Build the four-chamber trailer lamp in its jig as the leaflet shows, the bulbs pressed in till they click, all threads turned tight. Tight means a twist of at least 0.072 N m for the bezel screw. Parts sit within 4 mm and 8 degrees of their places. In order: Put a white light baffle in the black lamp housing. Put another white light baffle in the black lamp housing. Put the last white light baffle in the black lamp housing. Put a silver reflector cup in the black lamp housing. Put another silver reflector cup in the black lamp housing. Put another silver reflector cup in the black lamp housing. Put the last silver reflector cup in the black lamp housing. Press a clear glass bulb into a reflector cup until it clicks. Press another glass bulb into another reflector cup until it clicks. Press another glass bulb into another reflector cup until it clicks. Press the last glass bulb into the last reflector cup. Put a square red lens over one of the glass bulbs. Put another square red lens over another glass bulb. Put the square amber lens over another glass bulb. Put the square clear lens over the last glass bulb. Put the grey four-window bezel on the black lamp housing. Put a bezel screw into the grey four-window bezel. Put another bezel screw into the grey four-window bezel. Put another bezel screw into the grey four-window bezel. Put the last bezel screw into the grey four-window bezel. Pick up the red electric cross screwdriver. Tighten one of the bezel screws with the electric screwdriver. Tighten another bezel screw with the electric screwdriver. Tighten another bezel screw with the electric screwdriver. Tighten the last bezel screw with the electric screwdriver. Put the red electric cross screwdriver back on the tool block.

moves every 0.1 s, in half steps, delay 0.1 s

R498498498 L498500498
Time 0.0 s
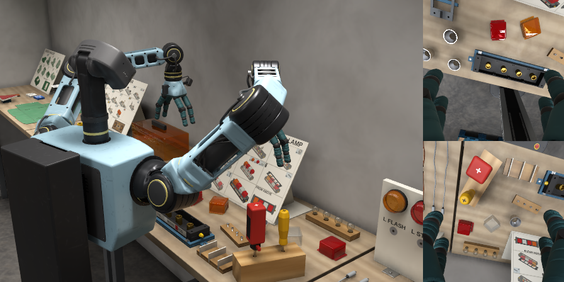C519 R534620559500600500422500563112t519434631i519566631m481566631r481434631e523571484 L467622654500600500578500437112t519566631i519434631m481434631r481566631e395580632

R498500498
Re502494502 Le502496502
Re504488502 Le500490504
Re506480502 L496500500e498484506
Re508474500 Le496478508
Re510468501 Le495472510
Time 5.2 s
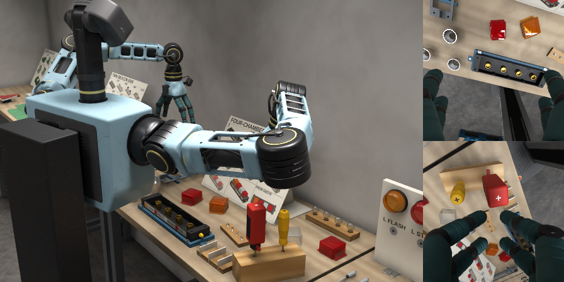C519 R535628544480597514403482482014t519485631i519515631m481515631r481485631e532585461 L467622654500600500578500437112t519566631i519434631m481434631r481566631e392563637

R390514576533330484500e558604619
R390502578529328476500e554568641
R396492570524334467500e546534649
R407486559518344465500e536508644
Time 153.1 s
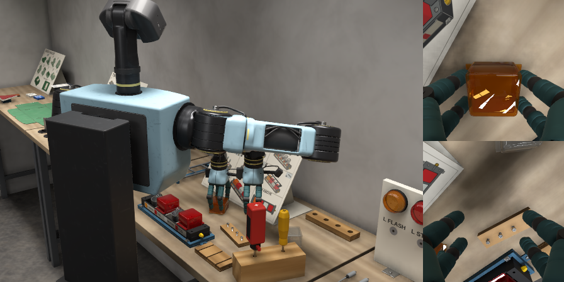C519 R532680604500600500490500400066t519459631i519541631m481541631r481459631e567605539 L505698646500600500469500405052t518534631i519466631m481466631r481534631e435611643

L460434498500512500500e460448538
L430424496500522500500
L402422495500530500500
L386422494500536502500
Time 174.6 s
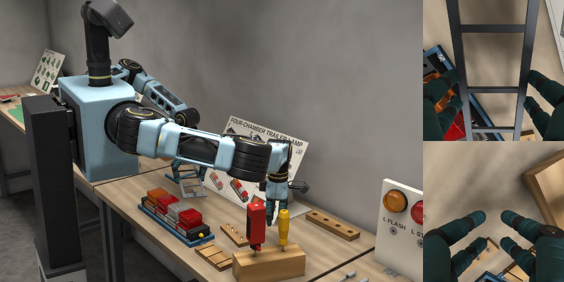C519 R547679577500600500475500403016t519484631i519516631m481516631r481484631e520604508 L478679655500600501598499521073t518544631i519454632m481455631r481545632e422593697

L495500370498438500500
L494500394498450500500
L496500430498468500500
hold
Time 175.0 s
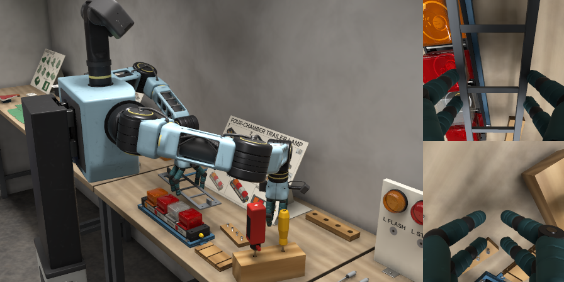C519 R547680577500600500475500403016t519484631i519516631m481516631r481484631e520604508 L478679634500600501585499553073t518544631i519454632m481455631r481545632e436595691

L497498486
hold
hold
hold
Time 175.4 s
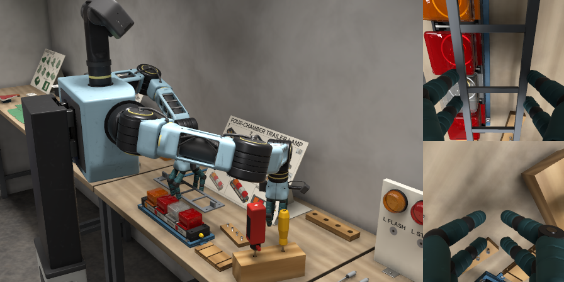C519 R547680577500600500475500403016t519484631i519516631m481516631r481484631e520604508 L478679630500600500581500559073t518544631i519454632m481455631r481545632e439596689

hold
hold
L498500502
L498500504
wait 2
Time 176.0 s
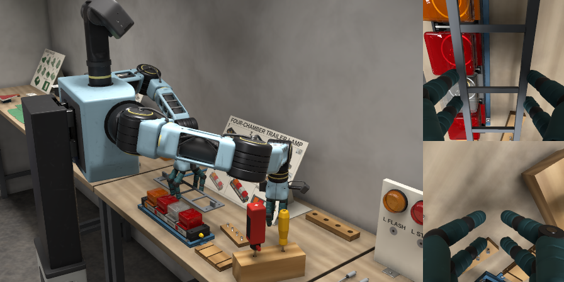C519 R547680577500600500475500403016t519484631i519516631m481516631r481484631e520604508 L478679630500600500581500559073t518544631i519454632m481455631r481545632e439596689

hold
hold
L481502487
L463506476
L446510465
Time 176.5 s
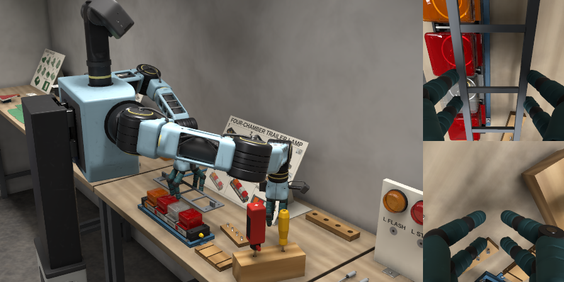C519 R547680577500600500475500403016t519484631i519516631m481516631r481484631e520604508 L477679629500600500581500559073t518544631i519454632m481455631r481545632e438596689

L440512461
L446516463
L457522472
L473530482
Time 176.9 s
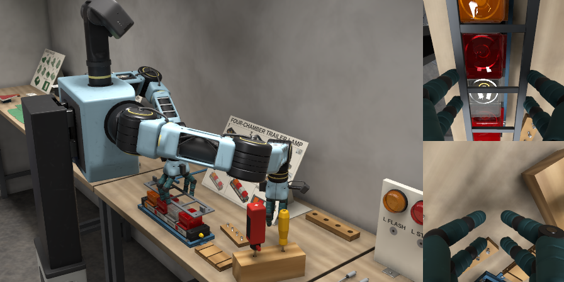C519 R547680577500600500475500403016t519484631i519516631m481516631r481484631e520604508 L469681624500600500581500559073t518544631i519454632m481455631r481545632e439598689

L484534491e509518490
L492538498e506518492
L494540498e506516494
L498542498498500500500
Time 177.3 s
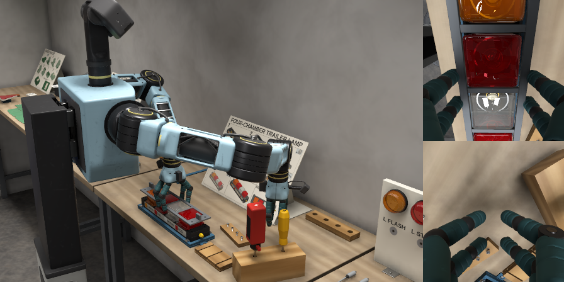C519 R547680577500600500475500403016t519484631i519516631m481516631r481484631e520604508 L467687622500600500581500559073t518544631i519454632m481455631r481545632e441601687

L498540500
L498530500
L498516500500500500500
hold
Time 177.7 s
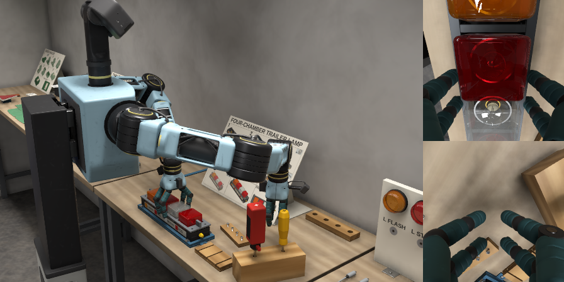C519 R547680577500600500475500403016t519484631i519516631m481516631r481484631e520604508 L467693622500600499581500559073t518544631i519454632m481455631r481545632e441604686

hold
L498500500
hold
hold
L498498502
hold
hold
L496500502
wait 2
L498500500
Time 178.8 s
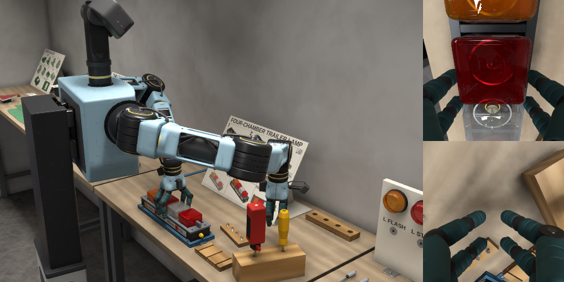C519 R547680577500600500475500403016t519484631i519516631m481516631r481484631e520604508 L467693622500600500581500559073t518544631i519454632m481455631r481545632e441605686

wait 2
Lt500483499i500527497m500528497r500474497
L498502500t500494500i500509500m500510500r500491500
Lt500501500i500499500m500499500r500501500
Lt500503500i500497500m500497500r500503500
Lt500505500i500495500m500495500r500505500
L498498500t500507500i500494500m500494500r500506500
L498476500t500505500i500496500m500497500r500504500
L498452500t500502501i500499500
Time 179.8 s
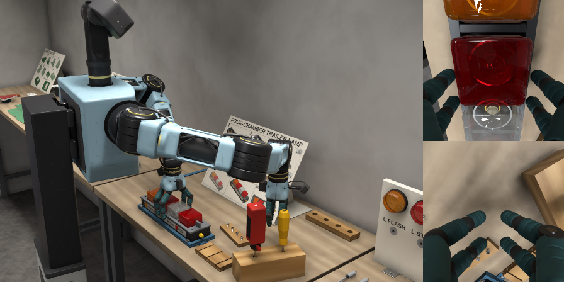C519 R547680577500600500475500403016t519484631i519516631m481516631r481484631e520604508 L467693622500600500581501559087t518551631i519448631m481449631r481551631e441605686

L496432500
L500422498t500493501i500505500m500506500r500495500
L516430493500490500500t500489500i500511500m500512500r500489500
L541444486500478500500t500490500i500511500m500512500e521472485
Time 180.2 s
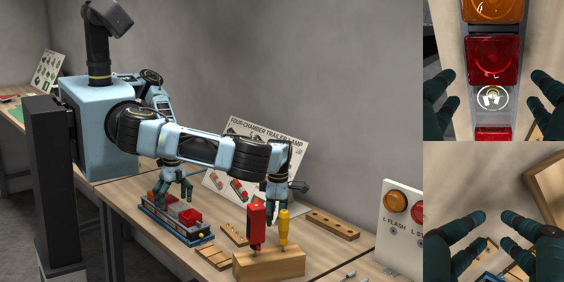C519 R547680577500600500475500403016t519484631i519516631m481516631r481484631e520604508 L467685622500600500581500559086t518551632i519449631m481449631r481551631e440601688

L575470478500462500500t500490500i500511500m500511500r500489500
L604488470500448500500t500489500i500511500m500512500r500489500
L622500465500438500500t500489500i500511500m500512500r500489500
L630502461500434500500t500488500i500512500m500512500r500489500
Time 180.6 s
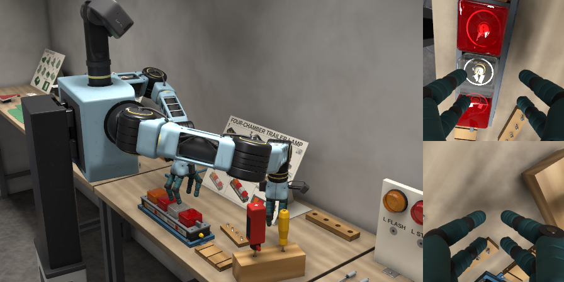C519 R547680577500600500475500403016t519484631i519516631m481516631r481484631e520604508 L478679619500600500568500574055t518535632i519463632m481465631r481536632e445598685

L632508459500432498500t500488500i500512500m500512500r500488500
L630518459500432498500t500487500i500513500m500513500r500487500
L626532461500434498500t500494499i500512499m500506499r500488499
L620542465500438498500t500494499i500506499m500506499r500493499
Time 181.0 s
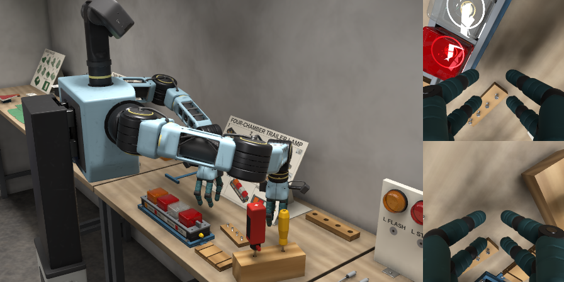C519 R547680577500600500475500403016t519484631i519516631m481516631r481484631e520604508 L499680613499600500538500593026t518520632i519478632m481479631r481522632e454602673

L602544470500446496500i500503499
L581538476500458496500t500491497i500511496m500513496r500488496
L549526487500472496500t500497499i500506498m500505498r500494498
L524514493t500492497i500515495m500513495r500485495
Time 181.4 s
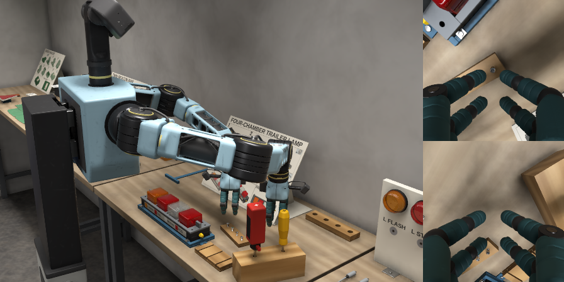C519 R548680577500600500475500403016t519484631i519516631m481516631r481484631e520604508 L515687609499600500511500599010t518513629i519486629m481487629r481513630e461608660

Lt500504502i500496502m500495502r500505502
Lm500494503
L498500502
hold
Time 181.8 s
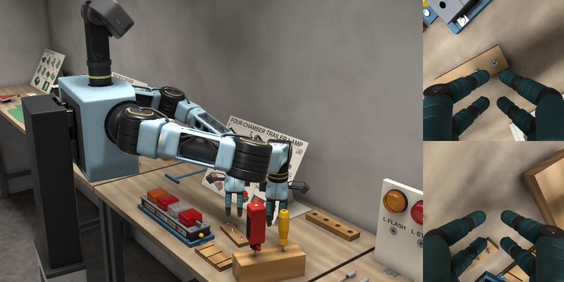C519 R547680577500600500475500403016t519484631i519516631m481516631r481484631e520604508 L517688608500600500506500600012t518515631i519486630m481486630r481514630e462609656

L498502502
L498514502
L496530504
L496540504
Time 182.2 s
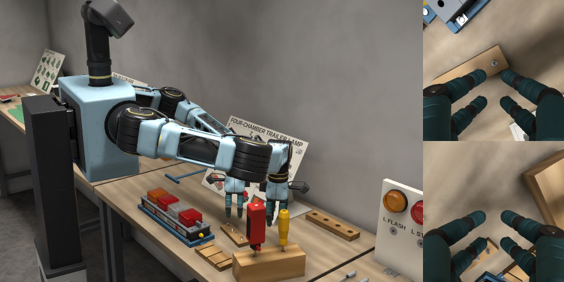C519 R547680577500600500475500403016t519484631i519516631m481516631r481484631e520604508 L517689608500600500506500600016t518516631i519484631m481484631r481516631e462609656

L496544504
L498542502
L496538502
L496526502
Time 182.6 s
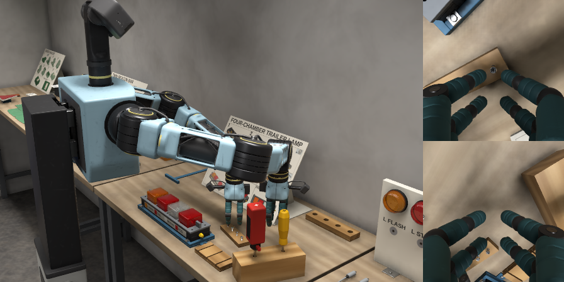C519 R547680577500600500475500403016t519484631i519516631m481516631r481484631e520604508 L517695609500600500506500600016t518516631i519484631m481484631r481516631e462613655

hold
hold
hold
hold
hold
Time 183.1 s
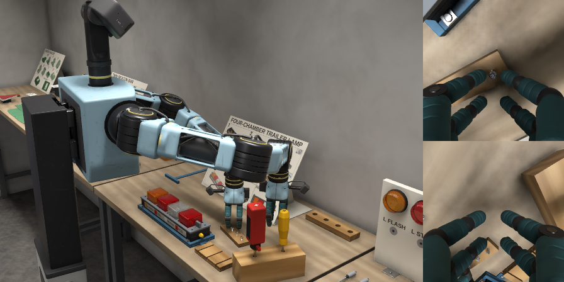C519 R547680577500600500475500403016t519484631i519516631m481516631r481484631e520604508 L517698609500600500506500600016t518516631i519484631m481484631r481516631e462615654

L496498500
hold
Lt500495500i500504500m500505500r500495500
hold
Lt500495500i500504500m500505500
Lt500495500i500504500m500505500r500495500
Lt500495500i500504500m500505500r500495500
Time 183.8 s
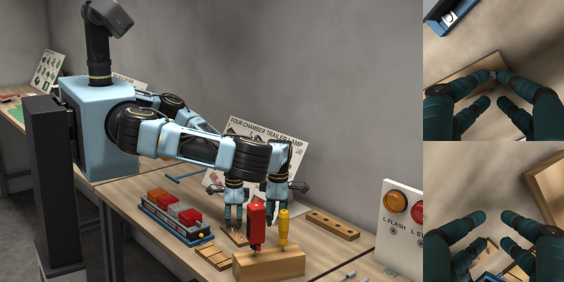C519 R547680577500600500475500403016t519484631i519516631m481516631r481484631e520604508 L517698609500600500506500600008t518511631i519487631m481489631r481512631e462615654

Lt500500499i500499500m500505500r500495500
Lt500501499m500504500r500495500
Lt500496499i500505498m500503499r500498499
Lt500495499
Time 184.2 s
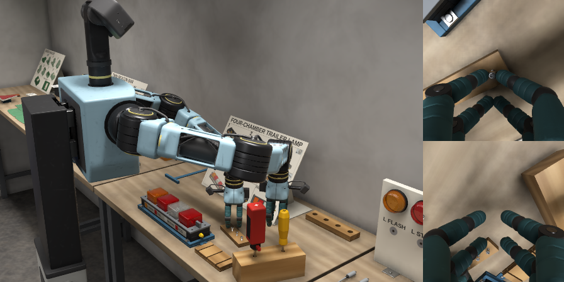C519 R547680577500600500475500403016t519484631i519516631m481516631r481484631e520604508 L517698609500600500506500600007t518510631i519487631m481493631r481507631e462615654

hold
hold
Lr500498499
hold
hold
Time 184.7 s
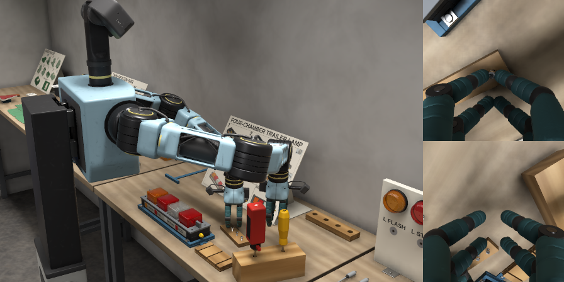C519 R547680577500600500475500403016t519484631i519516631m481516631r481484631e520604508 L517698609500600500506500600005t518509631i519487631m481494631r481508631e462615654

R508498498500518500500 L496478502
R518498495500538500500 L494460500500500502500
R533498492500562500500 L483446489501500510500
R539498490500576500500 L467444476503500520500
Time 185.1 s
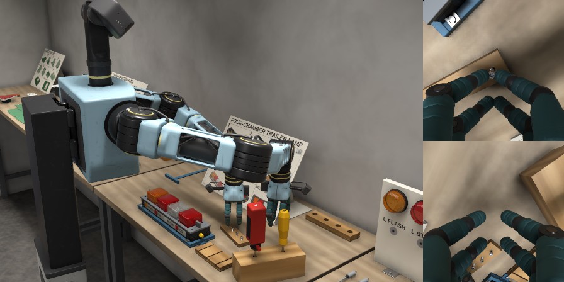C519 R549680577500600500468500405016t519484631i519516631m481516631r481484631e520604508 L517696609500600500506500600005t518509631i519487631m481494631r481508631e462613655

R541498490500576500500 L441450453504500540500
R534498492500566500500 L421462438503500554500
R520498495500544500500 L419484437503500556500
L431502446503500548500
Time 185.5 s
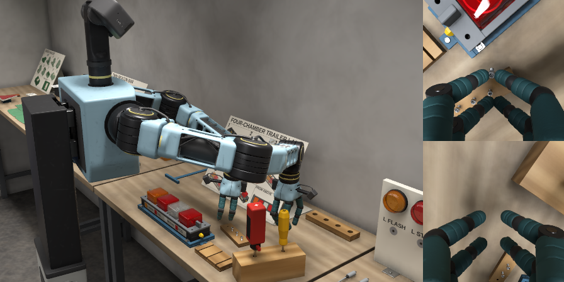C519 R555680575500600500435500424016t519484631i519516631m481516631r481484631e520604509 L510689603484599501506500600005t518509631i519487631m481494631r481508631e464611651

R502498500 L454510465502500532500
L473508482
hold
hold
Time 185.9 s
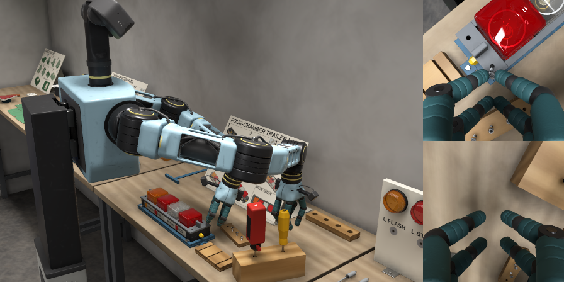C519 R557680575500600500427500431016t519484631i519516631m481516631r481484631e520605510 L501689596463593502506500600005t518509631i519487631m481494631r481508631e465614642

hold
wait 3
R494496504
hold
hold
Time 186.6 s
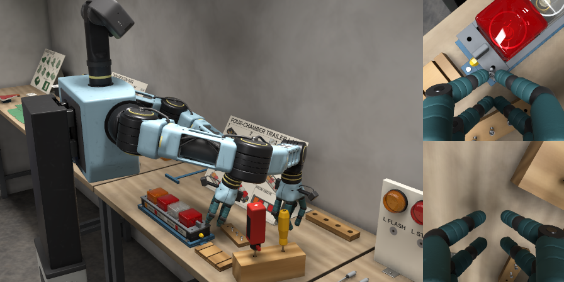C519 R557680575500600500428500431016t519484631i519516631m481516631r481484631e520605510 L501689596463593502506500600005t518509631i519487631m481494631r481508631e465614641

R496498502
hold
hold
L496500502510502497500
L496500502520504493500
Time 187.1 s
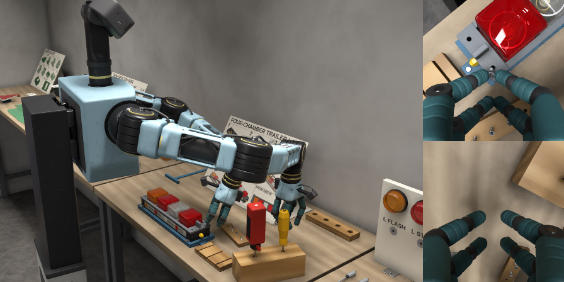C519 R556679575500600500428500431016t519484631i519516631m481516631r481484631e520605510 L501689596463593502506500600005t518509631i519487631m481494631r481508631e465614641

L496500500520504493500
hold
hold
hold
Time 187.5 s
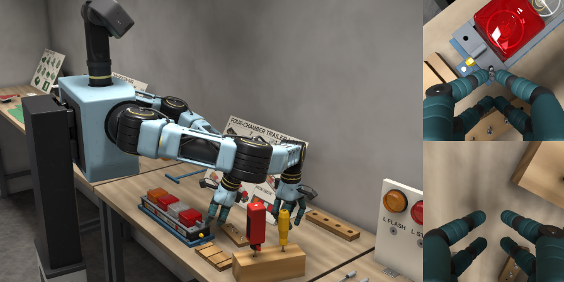C519 R556679575500600500428500431016t519484631i519516631m481516631r481484631e520605510 L501689596465593512508490599005t518509631i519487631m481494631r481508631e465613638

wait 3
L496498502
hold
hold
L496500502
hold
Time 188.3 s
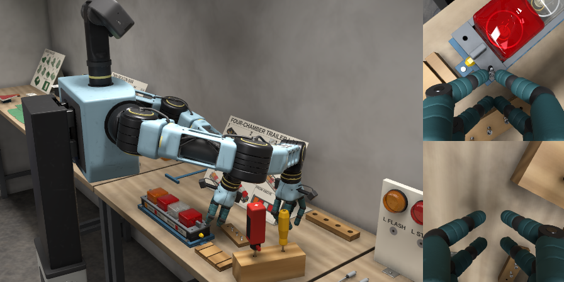C519 R556679575500600500428500431016t519484631i519516631m481516631r481484631e520605510 L501689596466593512508490599005t518509631i519487631m481494631r481508631e466613638

hold
L494500502494500500500
L494500502486498499500
L494502504
L496504504
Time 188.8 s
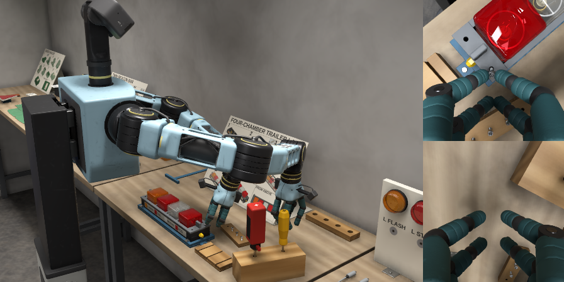C519 R556679575500600500428500431016t519484631i519516631m481516631r481484631e520605510 L500690596466594509508493600005t518509631i519487631m481494631r481508631e465614640

hold
hold
hold
hold
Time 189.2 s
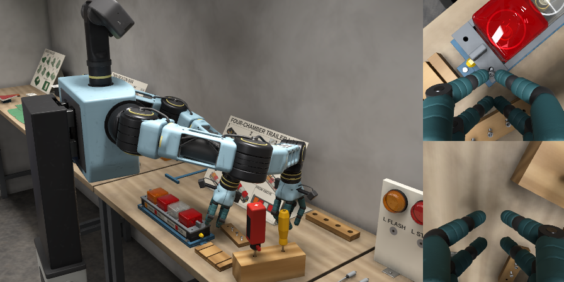C519 R556679575500600500428500431016t519484631i519516631m481516631r481484631e520605510 L500690596466594506507496600005t518509631i519487631m481494631r481508631e465614642

hold
L496498502498500494500
L494498502497500488500
L492496502497500482500
L492496502495500478500
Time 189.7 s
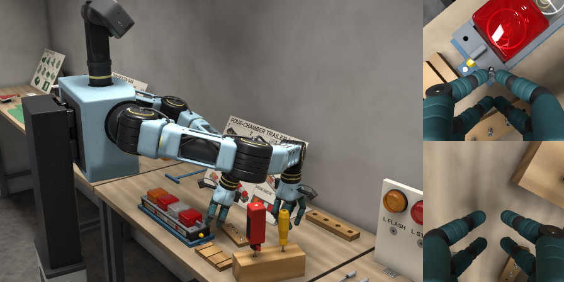C519 R556679575500600500428500431016t519484631i519516631m481516631r481484631e520605510 L500690596468595506507496600005t518509631i519487631m481494631r481508631e465614643

L490496501495500478500
L490496501495500478500
L490496501495500478500
L490498501495500478500
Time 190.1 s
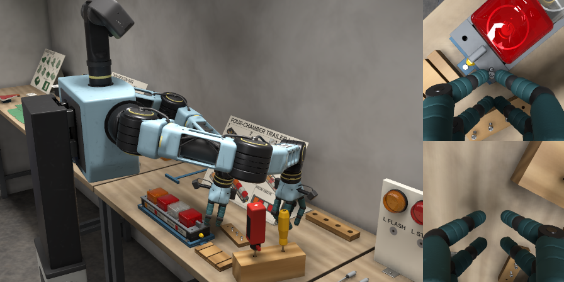C519 R556679575500600500428500431016t519484631i519516631m481516631r481484631e520605510 L500690596479598504507497600005t518509631i519487631m481494631r481508631e464612650

L490498501497500478500
L492500502497500480500
L492500502497500482500e495486524
L492500502497500484500
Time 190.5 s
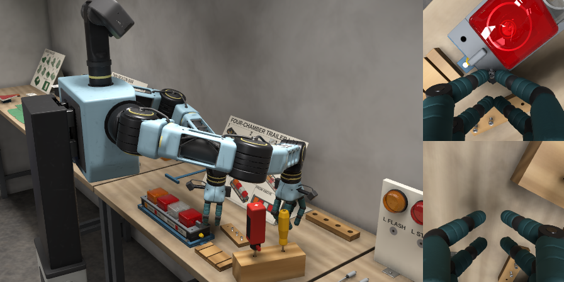C519 R556679575500600500428500431016t519484631i519516631m481516631r481484631e520605510 L499690596490599502506498600005t518509631i519487631m481494631r481508631e463611655

L492500502497500488500
L494500502
hold
hold
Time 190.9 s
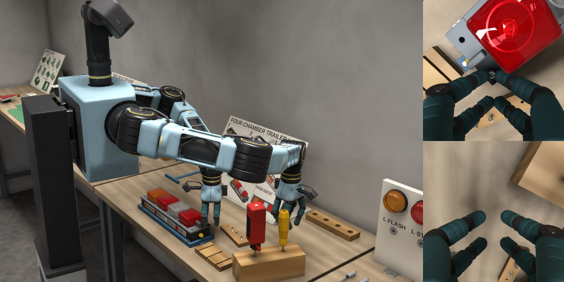C519 R556679575500600500428500431016t519484631i519516631m481516631r481484631e520605510 L498690596498600501506499600005t518509631i519487631m481494631r481508631e462609658

hold
R506498498498514500500 Lt500497499i500503499m500501499
R518498495498530500500 Lt500499500i500501500r500499500
R533498492500550498500 Lt500501500i500499500m500499500r500501500
